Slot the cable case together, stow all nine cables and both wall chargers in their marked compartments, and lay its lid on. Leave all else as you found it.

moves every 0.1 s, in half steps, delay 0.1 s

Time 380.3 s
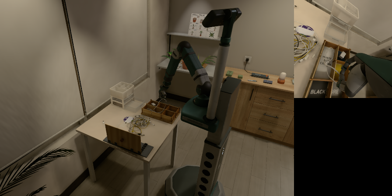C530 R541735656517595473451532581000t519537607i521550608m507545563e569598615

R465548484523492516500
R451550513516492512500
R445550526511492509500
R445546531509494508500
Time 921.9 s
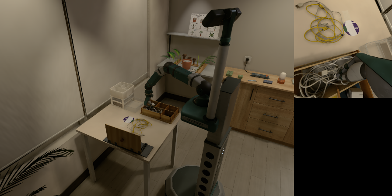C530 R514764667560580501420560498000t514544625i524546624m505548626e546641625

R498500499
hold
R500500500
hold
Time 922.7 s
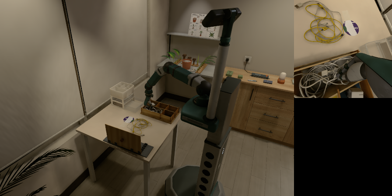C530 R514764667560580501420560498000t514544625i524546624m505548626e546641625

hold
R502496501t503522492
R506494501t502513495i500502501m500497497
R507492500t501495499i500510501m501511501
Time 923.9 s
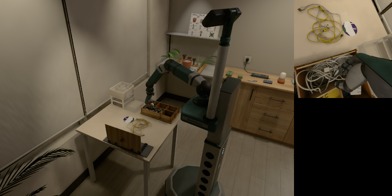C530 R516758667560580501420560499027t515526624i524568626m506567626e548635625

R506466501
R504488500
R503510499
R503516499
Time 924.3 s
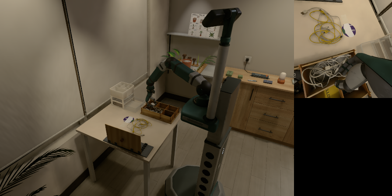C530 R517755667560580501420560499026t515527624i524568626m506567626e548631624

hold
R500500500
hold
hold
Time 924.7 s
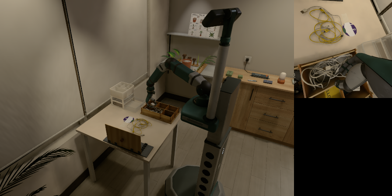C530 R518756667560580500420560499026t515527624i524568626m506567626e548633625

hold
hold
R500466500
R500432500500502500500
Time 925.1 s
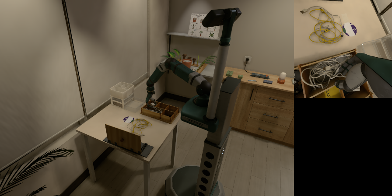C530 R517754667560580501420560499026t515527624i524568626m506567626e549631624

R506412501502510501500
R513418505502524501500
R529438514502550504500
R544462521504576505500
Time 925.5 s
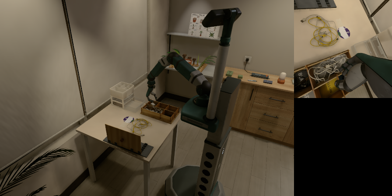C530 R520738668558581491420559515026t515527624i524568626m506567626e554618622

R552476521503588506500
R554482522505590507500
R553484520504590509500
R552486519504584509500
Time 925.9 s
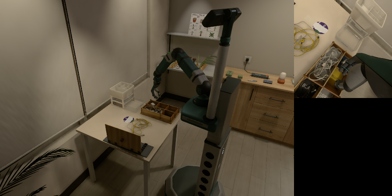C530 R530734671538584462442554562026t515527624i524568626m506567626e563611623

R535490511503554506500
R514496504501522503500
hold
hold
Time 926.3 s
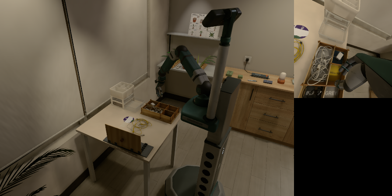C530 R534733672525586455458551575026t515527624i524568626m506567626e566608624

R470508471500490500500
R440516440500480500500
R422520422500476500500
R422520423500476500500
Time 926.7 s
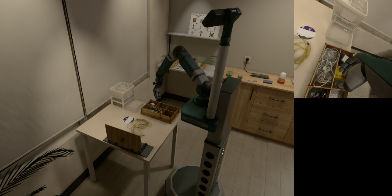C530 R524735663530586458450551570026t515527624i524568626m506567626e560609620

R424520423500476500500
R425522422500476500500
R423522421500476500500
R423520421500476500500
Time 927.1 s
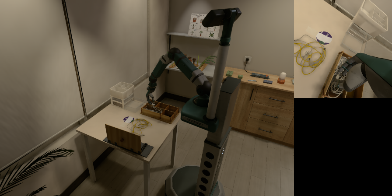C530 R509740647537586464439552560026t515527624i524568626m506567626e550611613

R424518424500476500500
R429518427500478500500
R454514452
R482506480500496500500
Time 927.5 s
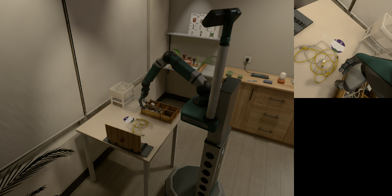C530 R497743634542586469431552551026t515527624i524568626m506567626e542614607

R498500499
hold
hold
hold
